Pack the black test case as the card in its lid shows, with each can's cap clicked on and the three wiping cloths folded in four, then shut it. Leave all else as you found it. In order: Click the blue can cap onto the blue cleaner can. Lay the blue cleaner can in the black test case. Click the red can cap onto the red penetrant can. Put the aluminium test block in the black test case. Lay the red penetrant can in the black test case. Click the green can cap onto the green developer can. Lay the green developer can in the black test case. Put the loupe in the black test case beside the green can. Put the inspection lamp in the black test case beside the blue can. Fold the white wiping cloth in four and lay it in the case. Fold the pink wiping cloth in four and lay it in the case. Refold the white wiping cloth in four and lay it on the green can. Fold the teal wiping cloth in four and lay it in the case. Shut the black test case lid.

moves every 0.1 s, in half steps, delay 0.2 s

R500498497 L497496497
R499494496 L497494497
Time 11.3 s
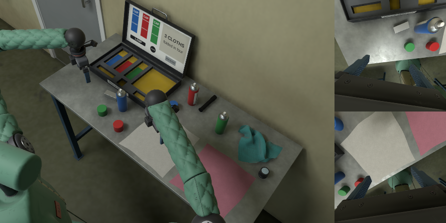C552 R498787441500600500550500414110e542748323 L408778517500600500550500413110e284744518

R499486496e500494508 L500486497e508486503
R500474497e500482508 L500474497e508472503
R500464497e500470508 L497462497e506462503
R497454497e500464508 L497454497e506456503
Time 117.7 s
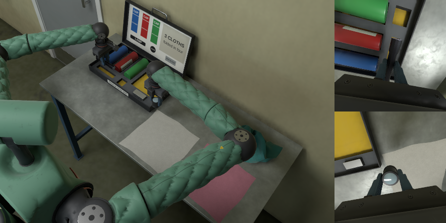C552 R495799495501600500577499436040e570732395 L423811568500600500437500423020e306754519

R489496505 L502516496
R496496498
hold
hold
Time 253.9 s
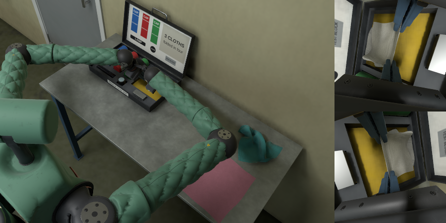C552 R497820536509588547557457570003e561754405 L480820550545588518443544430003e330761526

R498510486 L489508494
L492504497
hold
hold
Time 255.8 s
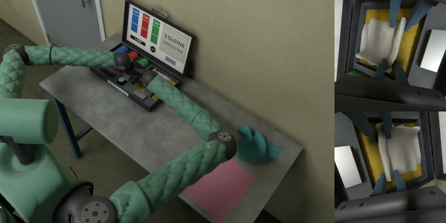C552 R495822532510589546557458570024e562755404 L476822547543588519443543430024e327761526

R489446486 L491446484e500482503
R496444490 L495444489e504482504
R497450494 L499448496
R500464497 L500464497
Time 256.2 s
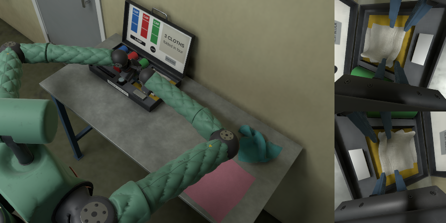C552 R493812529510588546557457570024e563750403 L474812544543588519443543430024e324757526

R501480499 L500480497
L500494497
hold
hold
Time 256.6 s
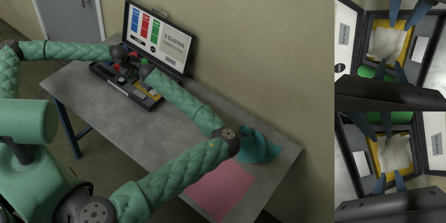C552 R493808529510589546557458570024e563748403 L474808544543588519443543430024e324755526

hold
hold
R500496494
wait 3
R503486489500500500522 L499486490500500500522
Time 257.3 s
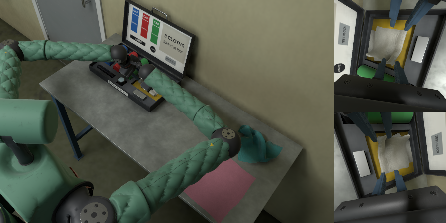C552 R493808529510588546557458570024e563748403 L474808544543588519443543430024e324755526

R508474476e509490489 L498474483
R511458459e519482477 L498458472
R514450448e525480468 L501450460
R529454432497500500500e532480456 L512454445498498504500
R541462418493500501500e540482440 L525460433496498507500
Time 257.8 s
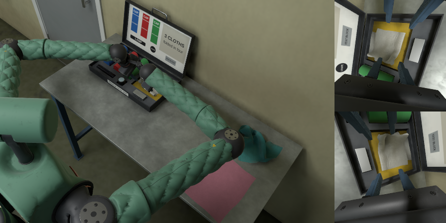C552 R494802523510588546557457570046e568743397 L473802541543588519443543430046e323753526

R551482411490502504500e540490435 L536478425495500510500
R556496411487502504500 L540494426494500511500e573506516
R559502411487500504500 L542500425494498511500e580504515
R558500413489500502500 L542498425495498513500e582502514
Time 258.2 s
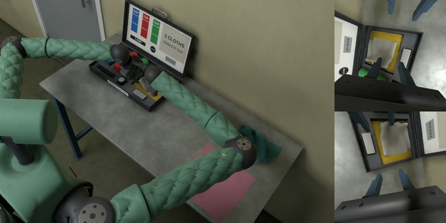C552 R503796506509591541558462572046e577739382 L479796527539591517441538428046e334752529

R555506410486502502500 L542504422495500513500e586508512
R556500411486502502500 L545500425494500511500
R558500410487502504500 L545500425494498511500
R559500411489502502500 L543500423495498513500
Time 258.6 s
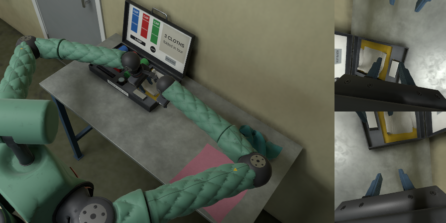C552 R515797488507594533560470574046e585738365 L488797511530594513439530427046e350752531

R558502410489500502500 L543500423495500513500
R558502410487500504500 L543500423494500511500
R556500411487502504500e515498420 L542500425494498511500e594502494
R556500411487502501500e512492420 L542500425494498511500
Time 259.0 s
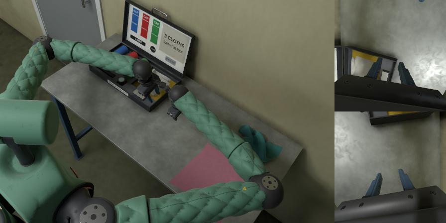C552 R528798469505597525561477576046e590738345 L497798496522597510437522425046e369753532

R556500411487502501500 L542498425494498511500
R555500412487500504500 L542500425494500511500
R555498412487500504500 L542498425494500511500
R556500414487502501500e499498424 L539500428494498511500e588504477
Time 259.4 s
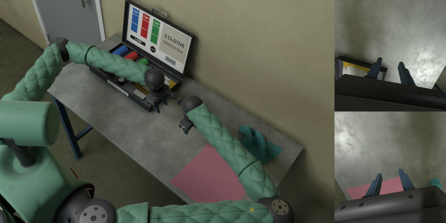C552 R540799451503599516562485577046e592737325 L506798480513599506437513423046e388753529

R555500415487502501500e498496425 L539500428494498511500
R553500414487502501500e495498425 L540502429495500510500
R555504412486502502500e494500423 L542508428495500510500
R555504415489500502500 L543506429497500508500
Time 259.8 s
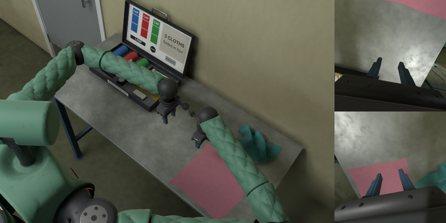C552 R553799432501600507563493578046e591736306 L516799464505600502437504423046e406754524

R558510418493502501500 L544512431
R559516420 L547518433
R562522423 L549522435499502499500
R560526424499502499500 L549524435
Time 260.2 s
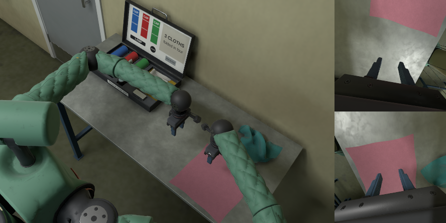C552 R565802415500600501564499577046e588736288 L526801449500600500437500423046e422756517

R560526427 L547524436500502500500e569514457
R559524428500502500500 L546524441500502500500
R554522432500504500500 L543520443
R547520442 L535518450499502499500
